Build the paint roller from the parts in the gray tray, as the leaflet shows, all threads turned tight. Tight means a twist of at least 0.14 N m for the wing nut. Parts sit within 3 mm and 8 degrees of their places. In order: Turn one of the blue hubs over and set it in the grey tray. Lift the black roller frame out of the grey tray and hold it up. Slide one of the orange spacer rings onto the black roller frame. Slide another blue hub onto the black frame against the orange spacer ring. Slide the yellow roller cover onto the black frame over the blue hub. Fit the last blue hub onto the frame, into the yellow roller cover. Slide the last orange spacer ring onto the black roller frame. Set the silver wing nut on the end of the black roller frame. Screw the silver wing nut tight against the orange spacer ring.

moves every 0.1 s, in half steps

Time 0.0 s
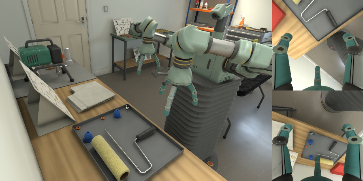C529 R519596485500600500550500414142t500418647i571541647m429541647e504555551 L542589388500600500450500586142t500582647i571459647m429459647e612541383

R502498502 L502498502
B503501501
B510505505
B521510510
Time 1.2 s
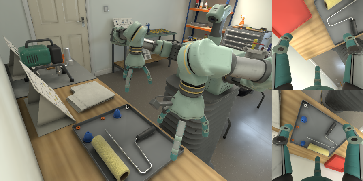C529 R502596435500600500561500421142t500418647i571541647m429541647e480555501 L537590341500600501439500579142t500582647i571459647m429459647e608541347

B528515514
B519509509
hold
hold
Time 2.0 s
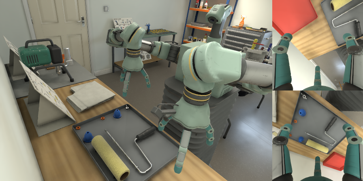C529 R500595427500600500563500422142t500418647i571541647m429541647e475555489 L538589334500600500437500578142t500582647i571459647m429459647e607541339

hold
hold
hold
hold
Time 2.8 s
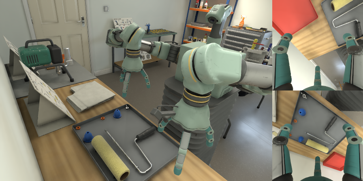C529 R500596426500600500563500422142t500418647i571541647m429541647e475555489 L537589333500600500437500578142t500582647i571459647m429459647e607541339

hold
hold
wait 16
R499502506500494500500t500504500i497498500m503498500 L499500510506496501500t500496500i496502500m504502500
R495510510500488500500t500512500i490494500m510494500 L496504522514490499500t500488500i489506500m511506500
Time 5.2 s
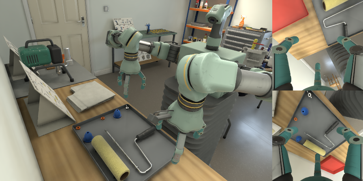C529 R497601430500600500576500435113t500434647i555532647m445532647e474558493 L535592342501598521427486567112t500566647i555469647m445469647e605545338

R477548534500452500500t500505500i490494500m510494500 L481526583557460495500t500495500i490505500m510505500
R477548534500450500500t500507500i490494500m510494500 L481528583557458495500t500493500i490505500m510505500
R477550534500450500500t500508500i490494500m510494500 L483528585559458493500t500492500i490506500m510506500
R475550534500450500500t500508500i490494499m510494499 L483530585559458493500t500492500i490506499m510506499
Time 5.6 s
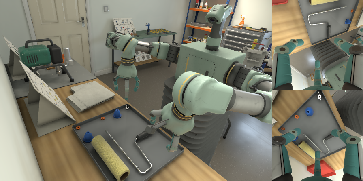C529 R493609435500600500590500457088t500443647i543524647m457525647e473561500 L532597355496587549414472543088t500557647i543475647m457475647e603556335

R475550534500450500500t500508500i490494495m510494495 L483530585559458493500t500492500i490506495m510506495
R475550534500450500500t500508500i490494490m510494490 L483530585559458495500t500492500i494504497m506503497
R475550536500450500500t500509500i490494488m510494488 L483530587559458495500t500491499i495503494m505503494
R477550536500450500500t500511494i496498494m504498494 L483530587559458495500t500489495
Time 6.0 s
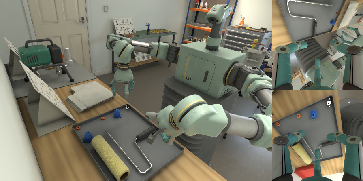C529 R489617440500600500598500482060t500454646i529517636m471517636e472565507 L528601369486569571407467513066t500546646i533481641m467481641e606571332

R477550536500450500500t500512490i497499495m503498495 L483528587559458493500t500494497i499500500m501501500
R477550534498448502500t500511489 L483528587559460493500t500492500i491505496m509506496
R477550532500448502500t500510494i496498498m504498498 L485528587561460493500t500499499i500500499m500500499
R477552532500450500500t500511499i488493494m512493494 L485530587561458495500t500496499i497502499m503501499
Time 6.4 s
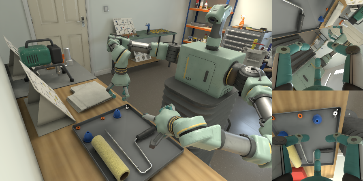C529 R485625445500600500600500509045t500469635i526515632m474515632e473568513 L525605383471546584406471484055t500539644i529483639m471483639e611587331

R479552530500450500500t500499501i501500500m500501500 L485530587561458495500t500489495i491505497m509505497
R480556528500450500500t500498497i503501501m497502501 L485530587559458495500t500482492i482510492m518510492
R482556525500450500500t500497497i506503502 L484530589559458493500t500503497i506497501m494497501
R484558525500450500500m497501501 L484530589559458493500
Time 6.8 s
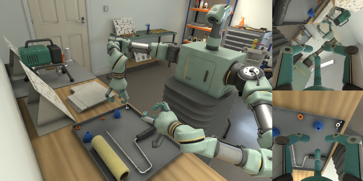C529 R482634449500600500594500535045t500469633i526515632m474515632e473572518 L522610396454521586412483456041t500531638i524486637m476486637e618604334

R486552521500454500500t500500499 L485526581555462495500t500511502
R488544519500462500500 L488520569547468496500t500503500
R491530513500472502500 L492512547532476499500
R495518508 L495508530520484498500
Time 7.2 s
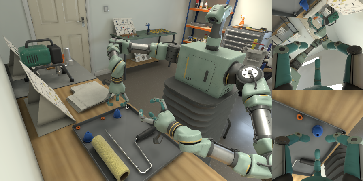C529 R480641452500600500585500553046t500469633i527515632m473515633e473575521 L519613406440502580420498440059t500537639i533481639m467481639e622618339

hold
R502502502500496500500 Lt500501500
L502498504
hold
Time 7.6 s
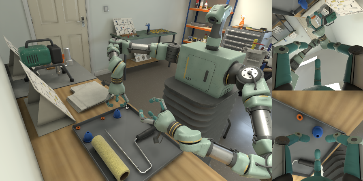C529 R480642452500600500583500555046t500469633i527515632m473515633e473575521 L519613407438500578422500438059t500538639i533481639m467481639e623620340

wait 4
R502496500
R504494500 L504496500
hold
hold
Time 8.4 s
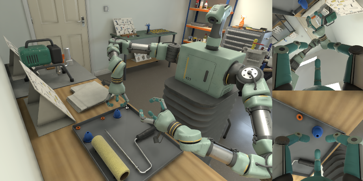C529 R480641452500600500584500555046t500469633i527515632m473515633e473575521 L519613407438500578422500438059t500538639i533481639m467481639e623620340

L504496502
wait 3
R502510502500504500500
R502524502500508500500
R502548502500514500500
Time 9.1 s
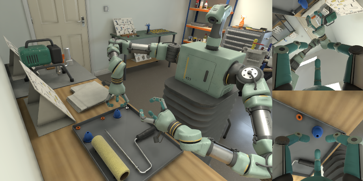C529 R480642452500600500584500554046t500469633i527515632m473515633e473576521 L519613407438500578422500438059t500538639i533481639m467481639e623620340

R500568500498516500500
R500578500
R502576500
R502558500500504500500
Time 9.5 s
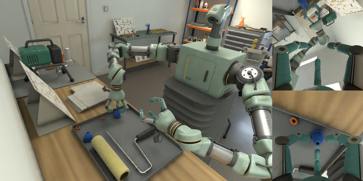C529 R480653452500600500588500548046t500469633i527515632m473515633e473582521 L519613407438500578422500438059t500538639i533481639m467481639e623620340

R502538500 L502496500
hold
hold
hold
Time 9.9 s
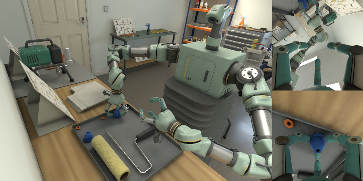C529 R480658452500600500588500547046t500469633i527515632m473515633e474585520 L519613407438500578422500438059t500538639i533481639m467481639e623620340

hold
hold
Rt500504500i496498500m504498500
hold
Ri496498500m504498500
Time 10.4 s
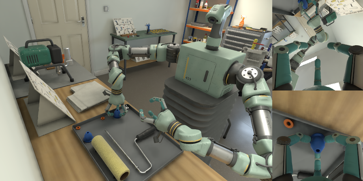C529 R480658452500600500588500547039t500472633i524514632m476514633e474585520 L519613407438500578422500438059t500538639i533481639m467481639e623620340

Rt500505500i496498500m504498500
Rt500505500i496498500m504498500
Rt500504500i496498500m504498500
Rt500499499i499500499m501499499
Rt500501498i497498498m504498497
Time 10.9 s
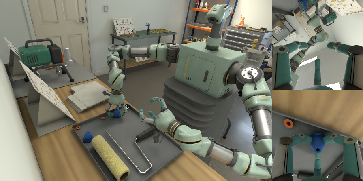C529 R480658452500600500588500547033t500475633i521512633m479512633e474585520 L519613407438500578422500438059t500538639i533481639m467481639e623620340

Rt500503498i494496497m506496496
Rt500504498i493496496m507496496
Rt500504498
Ri494497497m506497497
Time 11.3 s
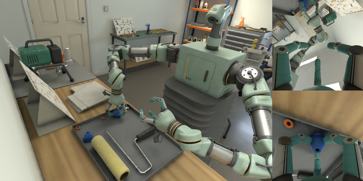C529 R480658452500600500588500547031t500475632i521511632m480511632e474585520 L519613407438500578422500438059t500538639i533481639m467481639e623620340

hold
hold
R502486500
R504472500
R504448498498502498500
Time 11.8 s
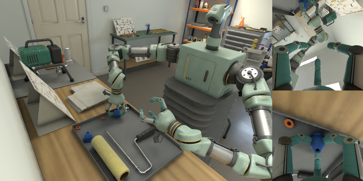C529 R480657452500600500588500547031t500476632i521511632m480511632e474585521 L519613407438500578422500438059t500538639i533481639m467481639e623620340

R506428497495504494500
R513416489490510481500
R520414482483516466500
R526420474478522452500
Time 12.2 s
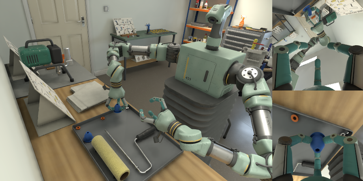C529 R482646450508600496590495544031t500476632i521511632m480511632e474581523 L519613407438500578422500438059t500538639i533481639m467481639e623620340

R531424469473526443500
R535428465469528437500
R537428463467530435500
R539432461467530435500
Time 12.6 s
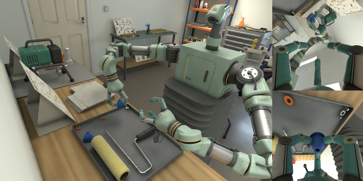C529 R487635445535591478590473533031t500476632i521511632m480511632e475583528 L519613407438500578422500438059t500538639i533481639m467481639e623620340

R542436457467532435500
R544444454467532435500e510542519
R546450450466532433500e512546519
R549454448466530433500
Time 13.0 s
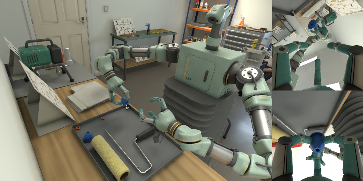C529 R493627438555573459583451526031t500476632i521511632m480511632e477589531 L519613407438500578422500438059t500538639i533481639m467481639e623620340

R551456446465532435500
R553458444467532435500
R555458444467532435500 L502498502
R555460444467530435500 L497498506
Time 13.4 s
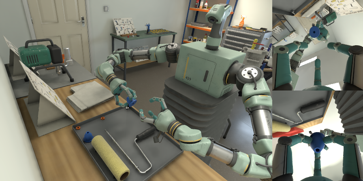C529 R502619428567538436564428525031t500476632i521511632m480511632e479598534 L519613407438500578422500438059t500538639i533481639m467481639e623620340

R553462448469530437500 L493496513
R544468456475526446500 L482494527
R535474465480520456500 L471492540
R524482478486514471500 L464492549
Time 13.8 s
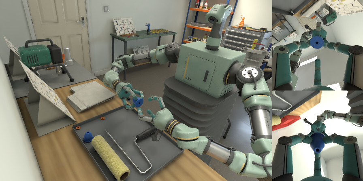C529 R508614421565510425546416528031t500476632i521511632m480511632e483609534 L518613409438500578422500438059t500538639i533481639m467481639e619620340

L464494549
R508492495 L470494542
L479496530
R504496498498500500500 L488496519
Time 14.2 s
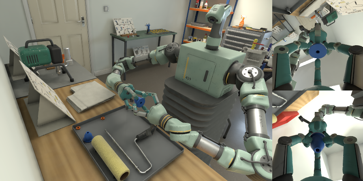C529 R510612419562500421539413530031t500476632i521511632m480511632e485612534 L512612417438500579421500438059t500538639i533481639m467481639e612619341

hold
hold
Lt500498498i496502495m504502495
Lt500495494i496502494m504502494
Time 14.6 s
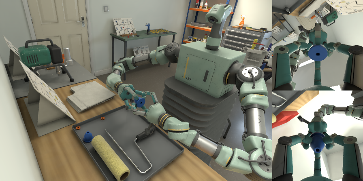C529 R510612418562500421539413531031t500476632i521511632m480511632e485612534 L511612418438500578422500438057t500537639i532482638m468482638e610619342

Li496502494m504502494
Ri494497497m505496498 Li496502497m504502497
Lt500499499i496502499m504502499
Lt500498499i495503500m504502500
